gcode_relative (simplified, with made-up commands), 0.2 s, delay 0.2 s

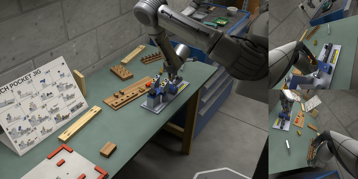R 608 -458 1057, 0 0 -100, 57 82 0, 51, tips 13 17 134, 25 85 136, 7 85 135, -11 44 71. L 488 -59 961, 2 2 -100, -76 65 0, 9, tips 16 -33 134, 17 -68 135, 7 -49 67, -11 -47 60. Base. Camera -51 1103 1806, 45 -67 -59, -83 -55 0

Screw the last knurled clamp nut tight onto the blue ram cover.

T1 G91 G1 X0.0 Y0.0 Z0.0 A0.0 B0.0 C0.0 S51.3
T2 G91 G1 X-2.2 Y-0.9 Z-4.0 A0.2 B-0.1 C0.6 S0.0
